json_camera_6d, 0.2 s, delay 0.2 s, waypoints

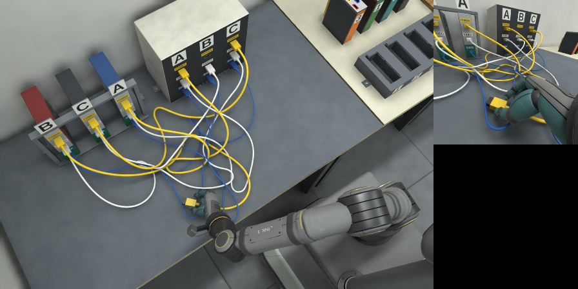R -64 163 1128, -62 14 77, 26 -89 37, 6, tips 13 27 104, 14 54 105, 6 37 54. Base. Camera 1127, 0 -38 -92
{"arm": {"position": [-0.064, 0.163, 1.128], "rotation": [-0.741, -0.431, -0.514, 0.259, -0.891, 0.373], "gripper": 0.006, "thumb": [0.013, 0.027, 0.104], "index": [0.014, 0.054, 0.105], "middle": [0.006, 0.037, 0.054]}, "base": [0.000, 0.000, 0.000]}

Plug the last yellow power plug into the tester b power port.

{"arm": {"position": [-0.043, 0.098, 1.086], "rotation": [-0.725, -0.478, -0.495, 0.326, -0.872, 0.365], "gripper": 0.000, "thumb": [0.016, 0.055, 0.091], "index": [0.018, 0.027, 0.092], "middle": [0.006, 0.037, 0.054]}, "base": [0.000, -0.001, 0.000]}
